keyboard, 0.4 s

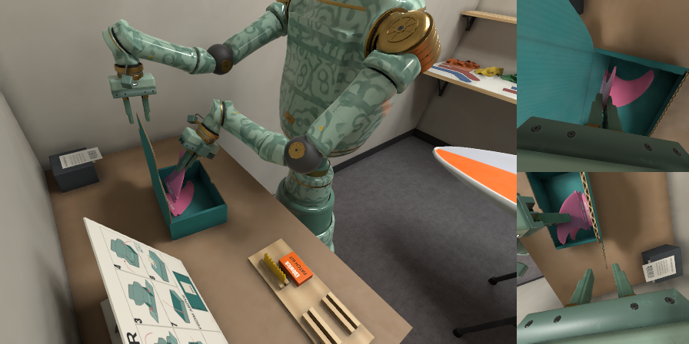R -319 398 718, 1 100 -4, -87 -1 -49, 34. L -193 526 653, -55 77 -31, 67 63 38, 4. Base. Camera 1422, 5 62 78, 100 -8 0

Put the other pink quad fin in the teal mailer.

L> a9 f30 s5 j1
